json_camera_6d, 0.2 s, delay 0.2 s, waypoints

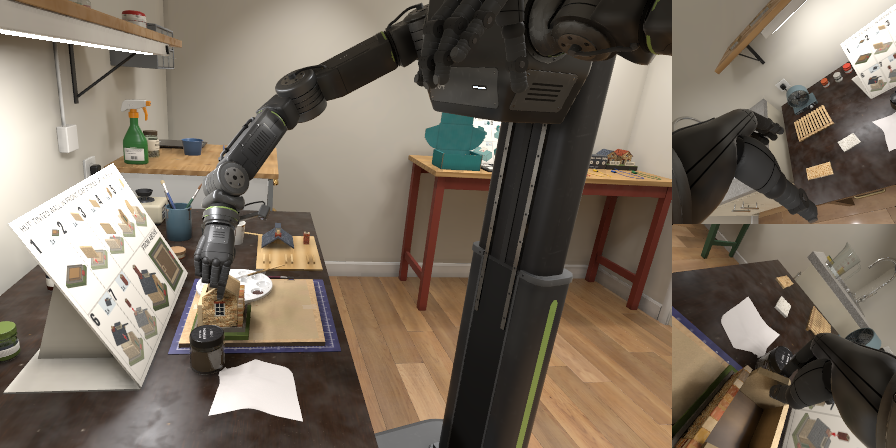R -207 120 807, -15 95 26, 14 28 -95, 0, tips 13 31 105, 13 49 106, 6 37 56, -8 35 49, -18 34 45. L 120 -125 388, -7 95 31, 92 -6 39, 81, tips 13 10 103, 18 -89 104, 3 -90 105, -11 -90 102, -24 -88 86. Base. Camera 478, 7 -95 -31
{"right": {"position": [-0.207, 0.120, 0.807], "rotation": [0.979, 0.100, 0.179, 0.145, 0.284, -0.948], "gripper": 0.000, "thumb": [0.013, 0.031, 0.105], "index": [0.013, 0.049, 0.106], "middle": [0.006, 0.037, 0.056], "ring": [-0.008, 0.035, 0.049], "little": [-0.018, 0.034, 0.045]}, "left": {"position": [0.120, -0.125, 0.388], "rotation": [-0.387, -0.313, 0.868, 0.919, -0.057, 0.389], "gripper": 0.081, "thumb": [0.013, 0.010, 0.103], "index": [0.018, -0.089, 0.104], "middle": [0.003, -0.090, 0.105], "ring": [-0.011, -0.090, 0.102], "little": [-0.024, -0.088, 0.086]}, "base": [0.000, 0.000, 0.000]}

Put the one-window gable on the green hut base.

{"right": {"position": [-0.206, 0.123, 0.808], "rotation": [0.979, 0.100, 0.180, 0.145, 0.284, -0.948], "gripper": 0.000, "thumb": [0.014, 0.038, 0.103], "index": [0.014, 0.042, 0.103], "middle": [0.006, 0.037, 0.057], "ring": [-0.008, 0.034, 0.050], "little": [-0.018, 0.034, 0.044]}, "left": {"position": [0.119, -0.126, 0.388], "rotation": [-0.386, -0.312, 0.868, 0.920, -0.056, 0.389], "gripper": 0.081, "thumb": [0.013, 0.010, 0.103], "index": [0.018, -0.089, 0.104], "middle": [0.003, -0.090, 0.105], "ring": [-0.011, -0.090, 0.102], "little": [-0.024, -0.088, 0.086]}, "base": [0.000, 0.000, 0.000]}
